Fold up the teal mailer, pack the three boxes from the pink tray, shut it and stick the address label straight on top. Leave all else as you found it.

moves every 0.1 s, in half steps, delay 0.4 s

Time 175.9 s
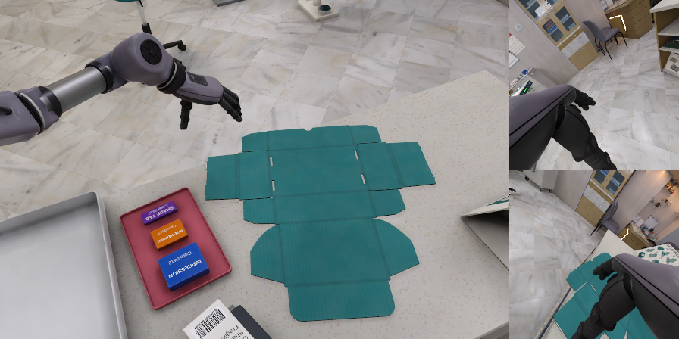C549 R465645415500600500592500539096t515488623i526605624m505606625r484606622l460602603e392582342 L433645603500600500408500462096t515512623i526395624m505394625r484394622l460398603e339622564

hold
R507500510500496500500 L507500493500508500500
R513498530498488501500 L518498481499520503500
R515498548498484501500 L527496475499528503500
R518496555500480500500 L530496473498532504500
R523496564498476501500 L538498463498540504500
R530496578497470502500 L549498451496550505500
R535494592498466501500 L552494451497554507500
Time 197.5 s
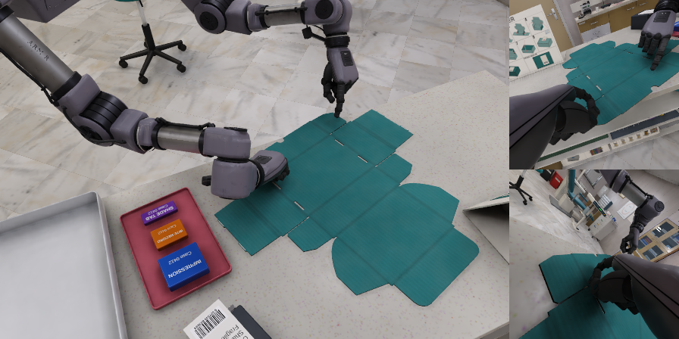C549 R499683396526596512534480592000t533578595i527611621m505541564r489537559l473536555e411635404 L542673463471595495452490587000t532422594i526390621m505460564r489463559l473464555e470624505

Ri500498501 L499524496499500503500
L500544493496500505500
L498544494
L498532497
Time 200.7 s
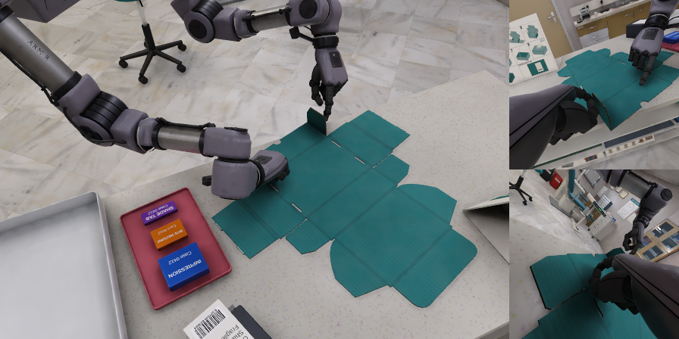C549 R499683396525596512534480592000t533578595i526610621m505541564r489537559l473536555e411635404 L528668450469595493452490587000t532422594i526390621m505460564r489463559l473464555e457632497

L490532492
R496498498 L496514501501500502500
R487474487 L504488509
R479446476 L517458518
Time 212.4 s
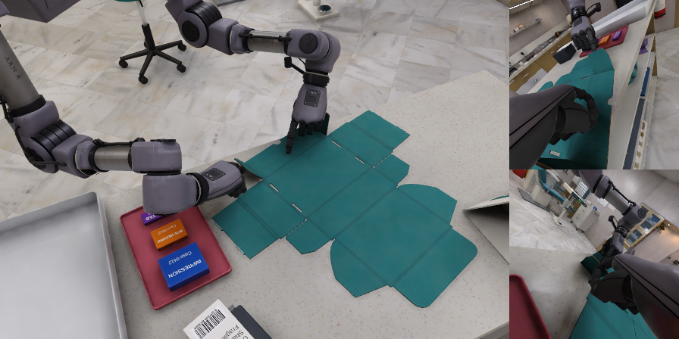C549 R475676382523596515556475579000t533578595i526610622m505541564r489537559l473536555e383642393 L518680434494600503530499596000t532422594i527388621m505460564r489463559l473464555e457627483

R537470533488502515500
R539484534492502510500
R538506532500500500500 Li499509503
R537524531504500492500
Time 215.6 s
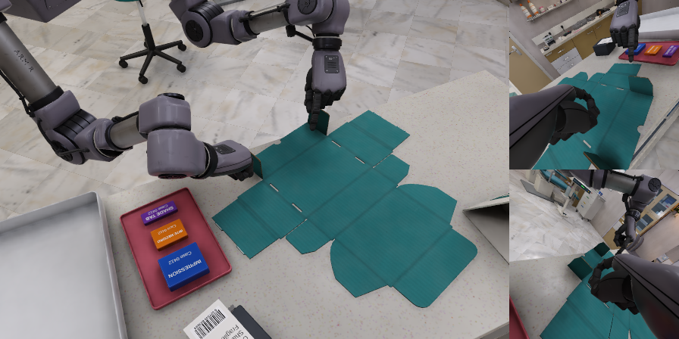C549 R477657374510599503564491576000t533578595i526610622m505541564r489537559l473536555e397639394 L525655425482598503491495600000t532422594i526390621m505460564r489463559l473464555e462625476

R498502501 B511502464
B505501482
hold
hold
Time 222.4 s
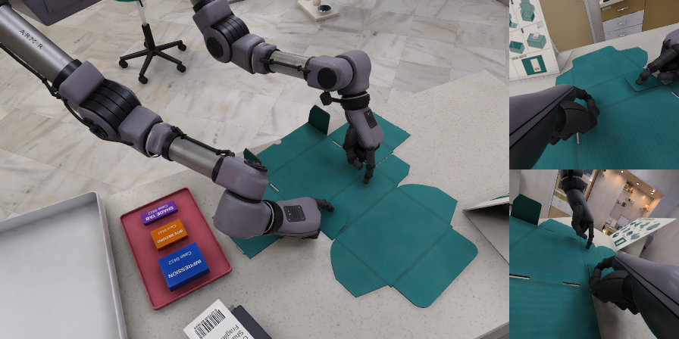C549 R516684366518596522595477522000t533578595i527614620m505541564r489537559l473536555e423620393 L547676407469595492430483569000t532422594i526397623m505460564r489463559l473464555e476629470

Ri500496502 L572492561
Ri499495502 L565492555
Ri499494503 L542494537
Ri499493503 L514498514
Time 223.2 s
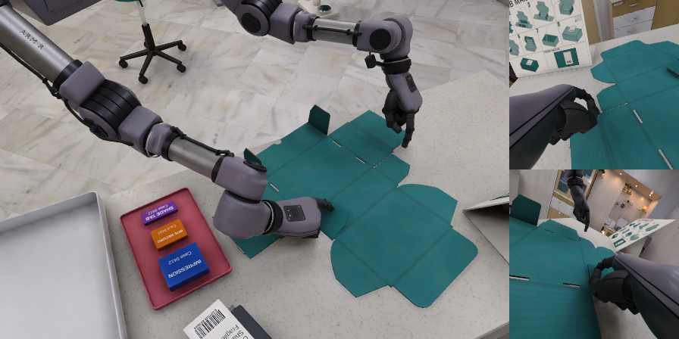C549 R516683366519596522595476522000t533578595i527612621m505541564r489537559l473536555e423620393 L571671427468594493430482569000t532422594i526390621m505460564r489463559l473464555e495618479

Ri499493502 L499502503
hold
Ri499492503
hold
Ri499492503
Ri499491503
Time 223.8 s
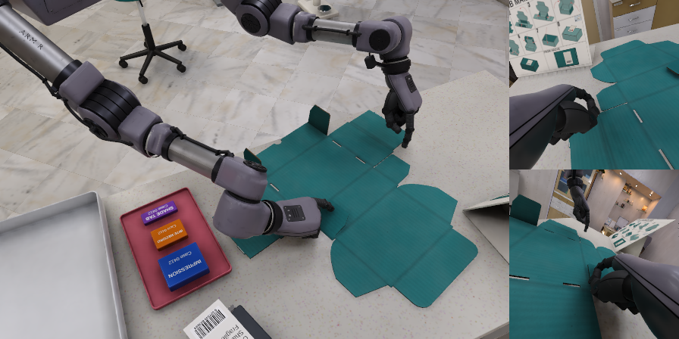C549 R516683366519596522595476522000t533578595i527612620m505541564r489537559l473536555e423620393 L571671427468594493430482569000t532422594i526390621m505460564r489463559l473464555e495618479

L498514501498502501500
R495514503i499491503 L502534499496502505500
Ri499491503 L502544499496500505500
L499538498
Ri499490503 L493526497
L488514493
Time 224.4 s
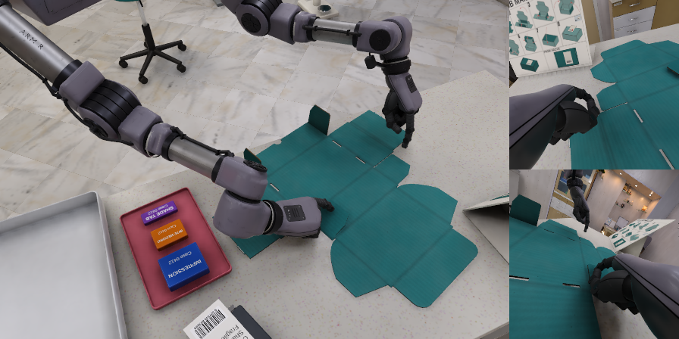C549 R517683366519596522595476522000t533578595i527611621m505541564r489537559l473536555e423620393 L571673427467594492431482570000t532422594i526390621m505460564r489463559l473464555e497616478

L482512491
Ri499491503 L476512489
L480502492
L483486492500502507500
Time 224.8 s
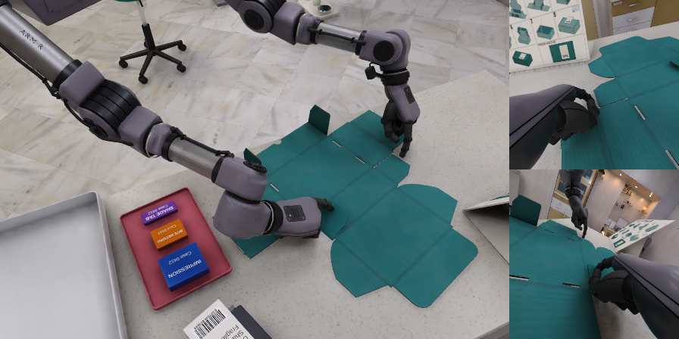C549 R517683366519596522594476522000t533578595i526610621m505541564r489537559l473536555e423620393 L571679426466594490431483570000t532422594i526391622m505460564r489463559l473464555e497616477

Ri499492503 L483470489498504508500
L482464488497504509500i500504502
Ri499493503 L477468487495504511500i500504502
L474470483492506510500i500505502
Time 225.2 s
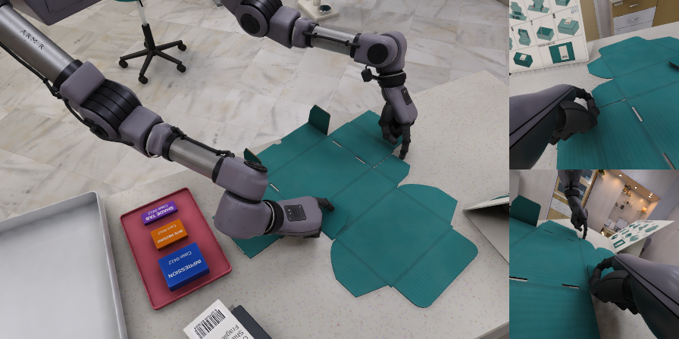C549 R517683366520595522594475522000t533578595i526609621m505541564r489537559l473536555e423620393 L570678425467594490429483569000t532422594i527387620m505460564r489463559l473464555e495618478

L486486493
Ri499493502 L508514512
Ri499494502 L520542523501504504500i500505501
L517556518497504507500
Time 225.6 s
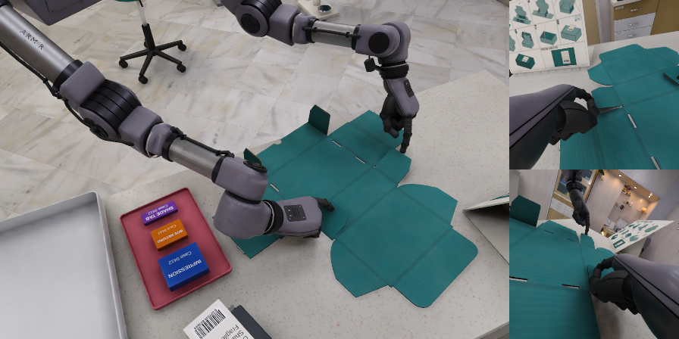C549 R517683366520595523594475522000t533578595i526609622m505541564r489537559l473536555e423620393 L568671424463592487430482569000t532422594i527387621m505460564r489463559l473464555e495618479

Ri499492503 L507550510494502509500i500499500
L497530502494500509500i500497499
L489510495494500506500
L479508490i500496499
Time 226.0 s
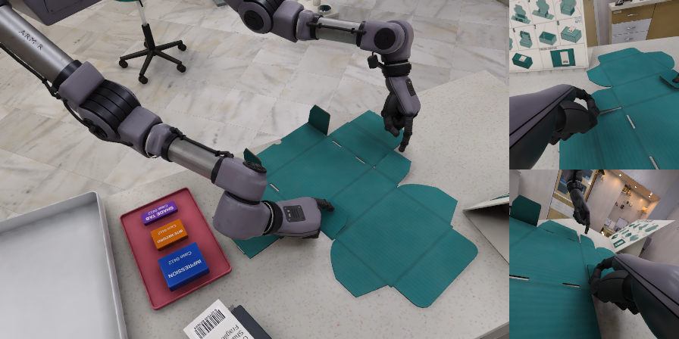C549 R517683366519596522594476522000t533578595i527611621m505541564r489537559l473536555e423620393 L570674425459590485432481571000t532422594i526393622m505460564r489463559l473464555e500612477

L474502486
Ri499493502 L473494484
L475484488
L483472492
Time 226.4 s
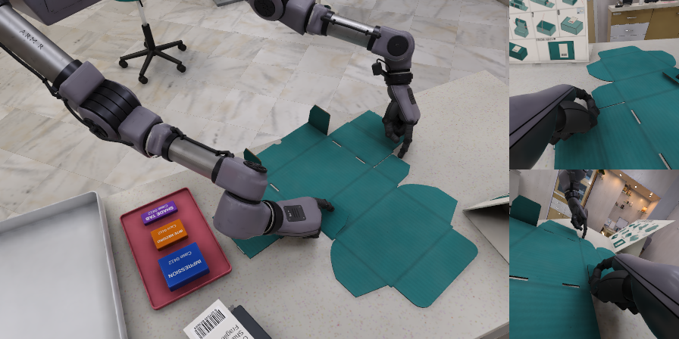C549 R517683366519596522594476522000t533578595i526610622m505541564r489537559l473536555e423620393 L570679425455587481433482572000t532422594i526391621m505460564r489463559l473464555e502608477

Ri499490503 L483470489504500499500i500501500
R493514504 L478470486507500496500
L472470480508500490500
L465470476512500485500
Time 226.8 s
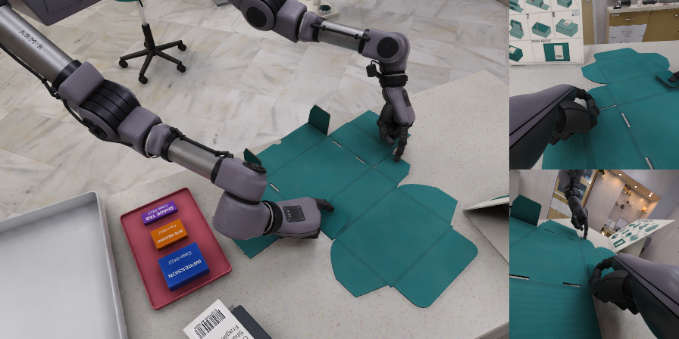C549 R517683366519596522594476522000t533578595i527612621m505541564r489537559l473536555e423620393 L566676422455587481433481572000t532422594i527389621m505460564r489463559l473464555e497616478

L460474469514500486500
Ri499490503 L459486467511500491500
L459500467
L462518472496502505500
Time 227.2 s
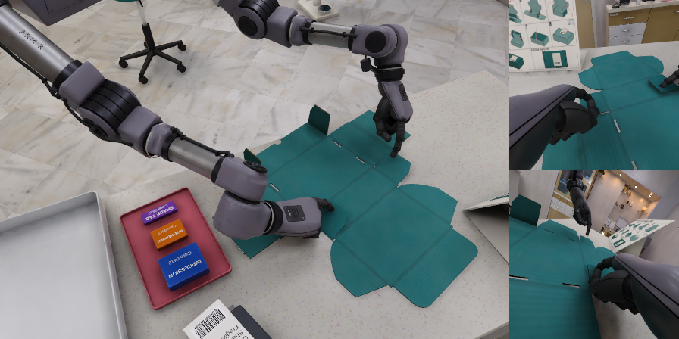C549 R517683366519596522594476522000t533578595i527611621m505541564r489537559l473536555e423620393 L562670419459590485432481571000t532422594i526390621m505460564r489463559l473464555e492620478

Ri499489504 L463528474492502510500
L467536476491500511500
L472544480494500509500
L479548487
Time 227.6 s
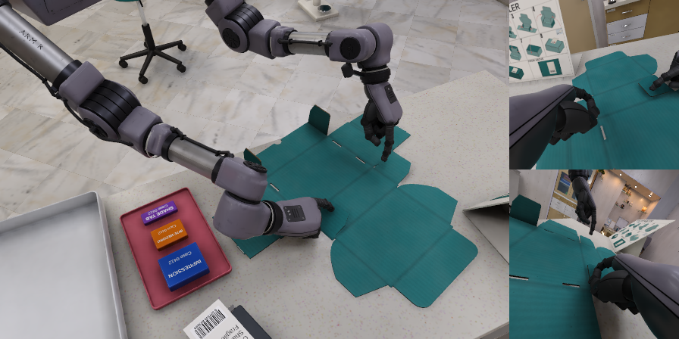C549 R517683366519596522594476522000t533578595i527611621m505541564r489537559l473536555e423620393 L553667411466593490431482570000t532422594i526390621m505460564r489463559l473464555e482626472

L486540493498500501500
Ri499489504 L492522498
R490500499i499488504 L499498506
R479472490 L510470515
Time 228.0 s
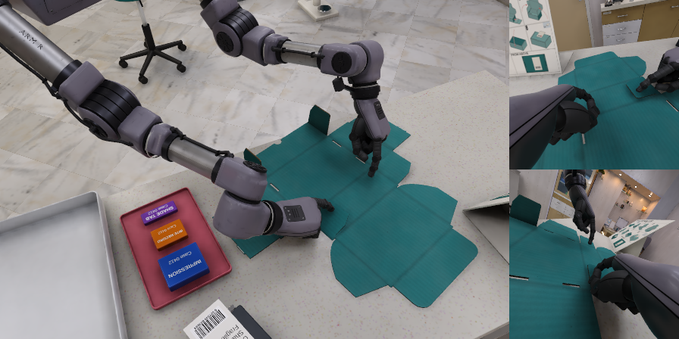C549 R517683366519596522594476522000t533578595i527611621m505541564r489537559l473536555e423620393 L546675406459590486432480571000t532422594i526390621m505460564r489463559l473464555e480627471

R470444479497500509500 L524444522504500499500
R467430469493500512500i499494501 L534434526507500493500
R465430466490500514500i501506498 L539440529511500488500
R458436463486500519500i501509497 L541446533513500484500
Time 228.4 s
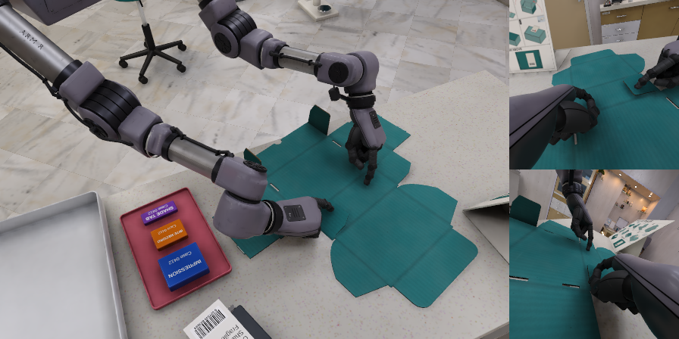C549 R516682366518596522595477522000t533578595i526606623m505541564r489537559l473536555e422622394 L546677406459590485432481571000t532422594i526390621m505460564r489463559l473464555e480628472

R444452463488500518500i501510497 L519454536513500487500
R422474463492500510500i501506498 L476460543509500492500
R404496463498498504500 L448478542502508496500
R397508468499494503500 L457502536495528496500
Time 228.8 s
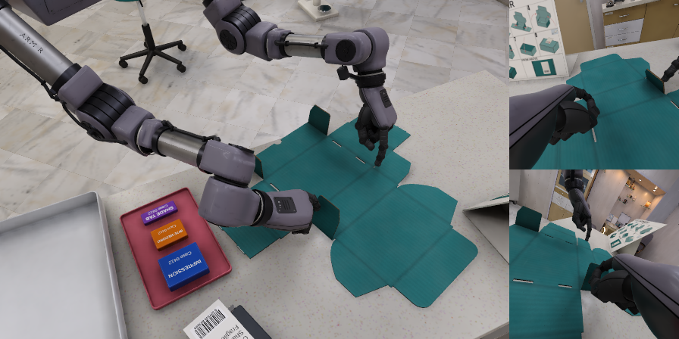C549 R508668360511598517596485523000t533578595i526602624m505541564r489537559l473536555e420624396 L553664412465593490431482570000t532422594i526390621m505460564r489463559l473464555e484625473

R416510467497482499500 L481516525489542495500
R446512469493464493500 L494524516489548495500
R463514469492450491500 L495528511489548495500
R468518473492446491500 L494530509489548495500
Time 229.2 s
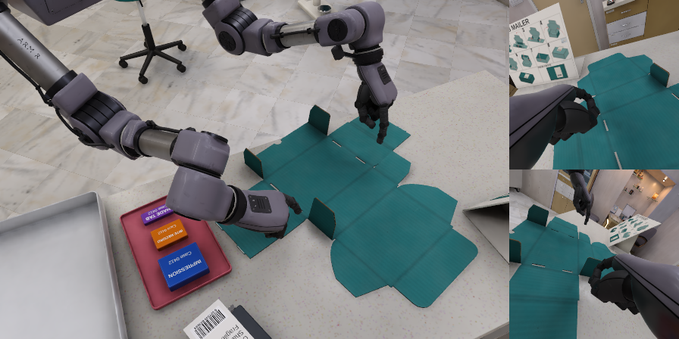C549 R494664353505599512597492524000t533578595i526610621m505541564r489537559l473536555e413629394 L550657419471596495431483570000t532422594i526390621m505460564r489463559l473464555e480630477

R470518477491444489500 L494532509488548493500
R475518481491446489500 L494530506488546493500
R476518482491448489500 L495530503488546493500
R477516484491446489500 L496530501488548493500
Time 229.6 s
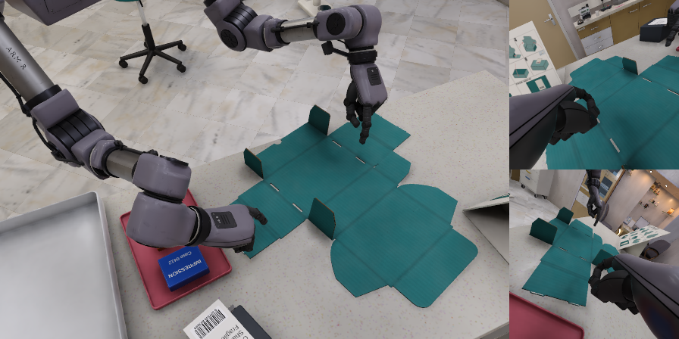C549 R481666346506599508588490546000t533578595i526610621m505541564r489537559l473536555e403632386 L547662424474597497457491590000t532422594i526390621m505460564r489463559l473464555e482631485

R477516487489446491500 L493528497488548493500
R480514492489446491500 L494526494488548493500
R484512494493456493500 L495522496491540494500
R493506497498478497500 L496512498
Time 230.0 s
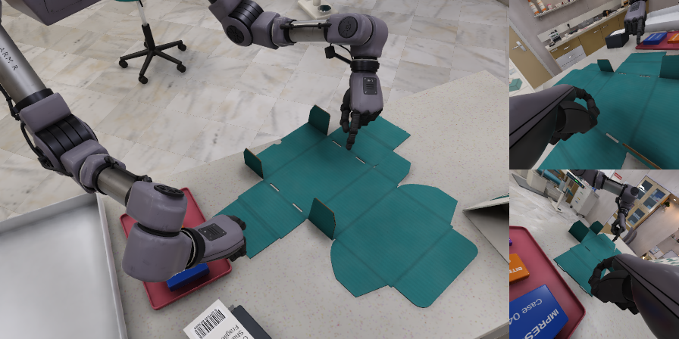C549 R475670342512599505562489578000t533578595i526610621m505541564r489537559l473536555e403627377 L546669425478598498491500600000t532422594i526390621m505460564r489463559l473464555e486629487

R497502499
L498502501500500500500
hold
hold
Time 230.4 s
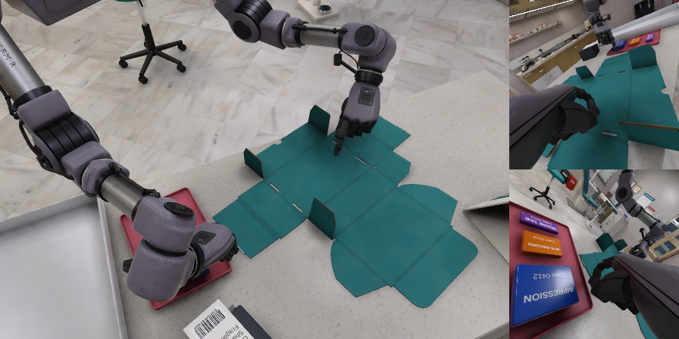C549 R471673339518598504526492596000t533578595i526610621m505541564r489537559l473536555e408622373 L545675424483598497526508596000t532422594i526390621m505460564r489463559l473464555e490624482

hold
hold
L502498499
hold
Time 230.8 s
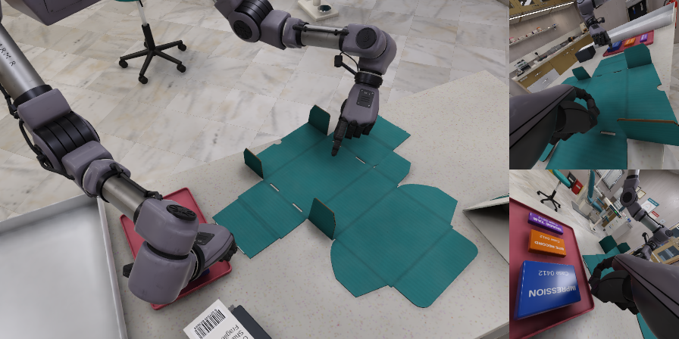C549 R470674339518598504525492596000t533578595i526610621m505541564r489537559l473536555e408622373 L545675424483598497527508596000t532422594i526390621m505460564r489463559l473464555e490624482

hold
hold
R503520501493500504500 L498526497
R507538503491500508500 L497548495
R508538504493500507500 L498548497
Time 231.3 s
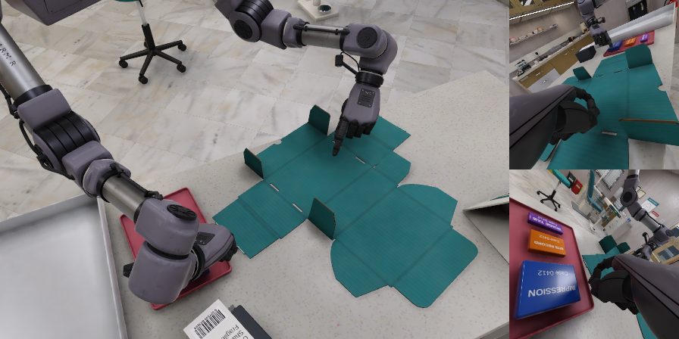C549 R471673339517598504525492596000t533578595i526610621m505541564r489537559l473536555e408622373 L545674424483598497527508596000t532422594i526390621m505460564r489463559l473464555e491624482

R505530504 L499536498
R507518507 L500520500
R511506509500500500500 Li500503501
R513504513 Li500504502
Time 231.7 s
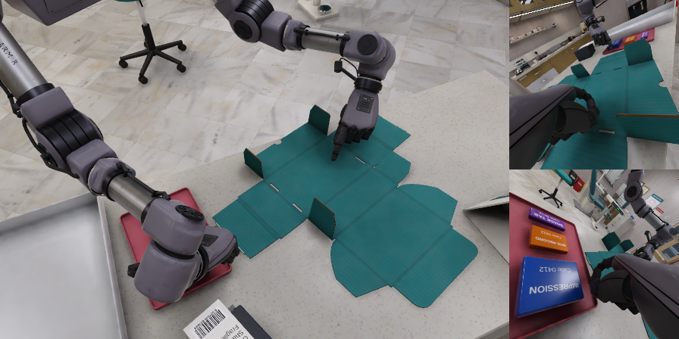C549 R471678339515599501526496597000t533578595i526610621m505541564r489537559l473536555e410621374 L544680423482598497527508596000t532422594i526390621m505460564r489463559l473464555e491623481

R515500512
R515490512501502497500 Li500504502
R513478508 Li499505502
R511468509503502493500
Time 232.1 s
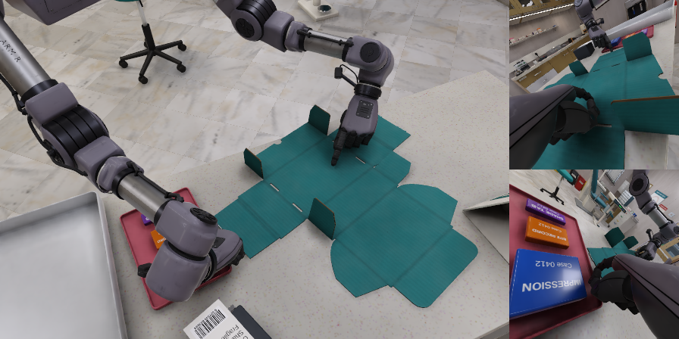C549 R473681341513599500525497597000t533578595i527611621m505541564r489537559l473536555e412620375 L545683423482598494527511596000t532422594i527386620m505460564r489463559l473464555e492622480

R512466511504502492500i501506498 Li499507503
R519466514506502491500i501506498 Li499507503
R524468518507502493500i501507498 Li499507503
R526472521507504493500i501511497 L495514503i499508503
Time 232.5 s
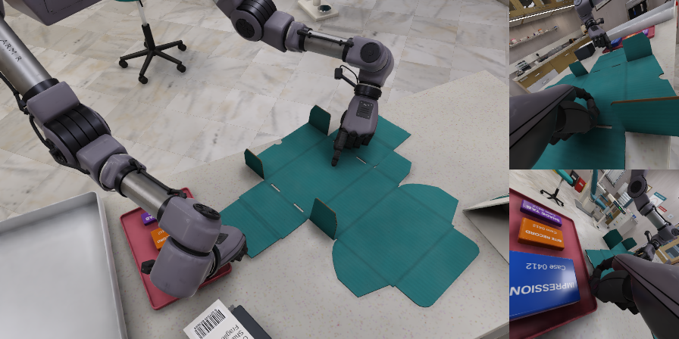C549 R474679342514599501525496597000t533578595i526604623m505541564r489537559l473536555e413620375 L545683423482598494527511596000t532422594i527387620m505460564r489463559l473464555e492622480

R517478518507502493500i500503499
R507488510i500499500
R501496502 Li499510503
Li499510504
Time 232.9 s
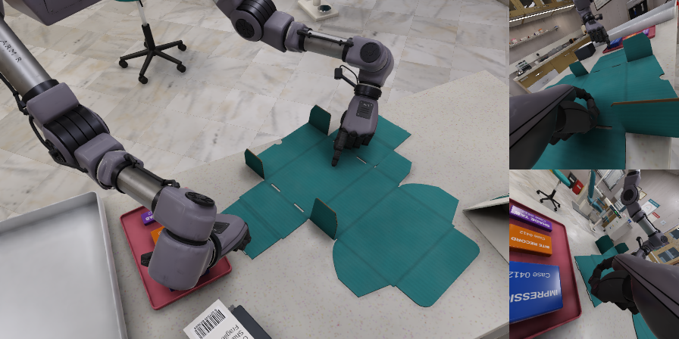C549 R478672345519598504524491597000t533578595i526608622m505541564r489537559l473536555e412620376 L545683423482598494527511596000t532422594i527387620m505460564r489463559l473464555e492622480

Li499511504
Li499511504
hold
R496500501 Li499511504
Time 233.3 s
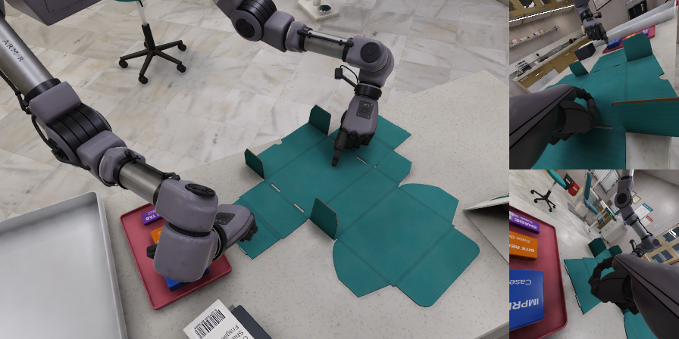C549 R481669347522597507524487596000t533578595i526610621m505541564r489537559l473536555e413621376 L545683423482598494527511596000t532422594i527387620m505460564r489463559l473464555e492622480

Li499512504
R496502501
hold
Li499513504
hold
R494504484502514503500
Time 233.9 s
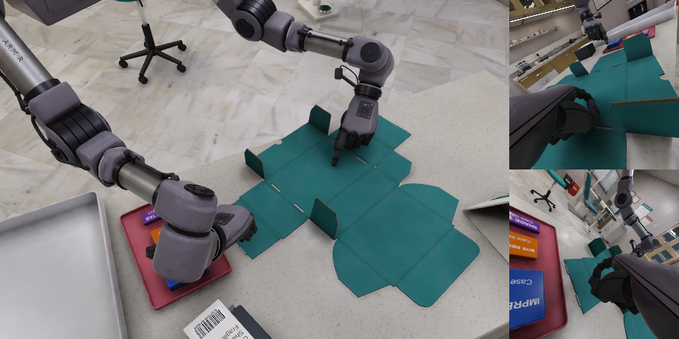C549 R480669347522597507524487596000t533578595i526610621m505541564r489537559l473536555e412621376 L545683423482598493527511596000t532422594i527388621m505460564r489463559l473464555e492622480

R489508455505534511500 Li499513504
R485512433508548516500 Li499514504
R486512428508556516500
R485522445506544513500
R486536471503522505500
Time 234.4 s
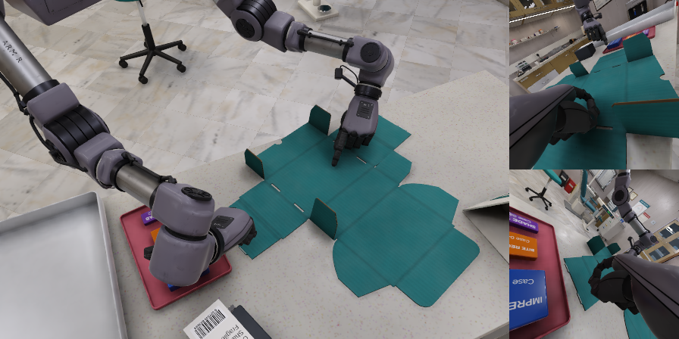C549 R479670343519598507536487592000t533578595i526610621m505541564r489537559l473536555e411620374 L545683422482598493527512596000t532422594i527388621m505460564r489463559l473464555e492622480

R489544488
R492544496 Li499514504
R493538497
R496530501500500500500
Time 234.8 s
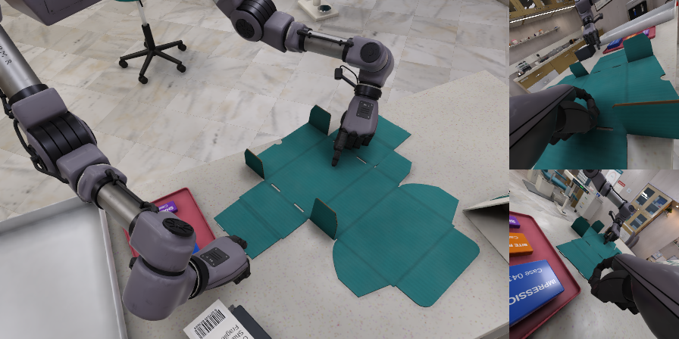C549 R477673331512599507562487578000t533578595i526610621m505541564r489537559l473536555e408618369 L545683422482598493527512596000t532422594i527389621m505460564r489463559l473464555e492622480

R502520503502500499500
R508512509502500496500
R511508512504500495500
R510508515504500495500
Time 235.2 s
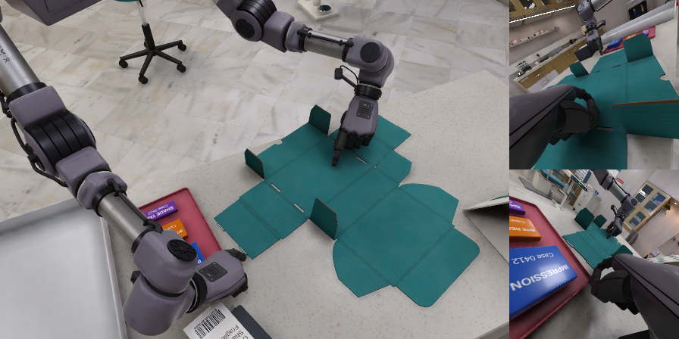C549 R475683330513599507562486577000t533578595i526610621m505541564r489537559l473536555e410615366 L545683422482598493527512596000t532422594i527389621m505460564r489463559l473464555e492622480

R509500513502500496500
R508488512502500496500
R507476510504500495500
R508468509504500495500
